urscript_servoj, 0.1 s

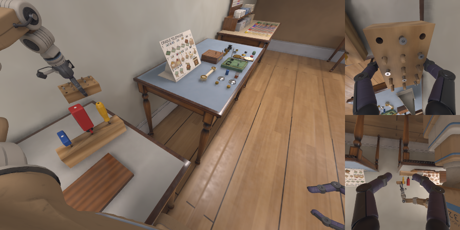R joints 81 69 -96 95 -43 46 -52, 371 -261 125, 0 85 -53, -100 0 0, 46, tips 0 -32 145, 0 31 146. L joints 128 71 -119 52 -85 3 -39, 381 690 198, 24 14 -96, 30 93 22, 84, tips 0 49 145, 0 -51 147. Torso joints 461. Base. Head 28 44. Camera 97 40 554, 63 34 -70, 47 -88 0
servoj([1.4129, 1.2047, -1.6725, 1.6545, -0.7524, 0.7974, -0.9149]) # right
rq_move(161) # right
set_thumb([0.000, -0.032, 0.145]) # right
set_index([0.000, 0.031, 0.146]) # right
servoj([2.2257, 1.2319, -2.0754, 0.9156, -1.4756, 0.0503, -0.6894]) # left
rq_move(85) # left
set_thumb([0.000, 0.049, 0.145]) # left
set_index([0.000, -0.051, 0.147]) # left
set_torso([0.461])
set_base([0.000, 0.000, 0.0000])
set_head([0.4875, 0.7675])

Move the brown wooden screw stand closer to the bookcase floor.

rq_move(162) # right
servoj([2.4459, 1.1716, -2.3147, 1.1268, -1.4934, 0.1255, -0.4266]) # left
rq_move(115) # left
set_thumb([0.000, 0.005, 0.135]) # left
set_index([0.000, 0.018, 0.119]) # left
set_base([0.000, 0.000, -0.0001])
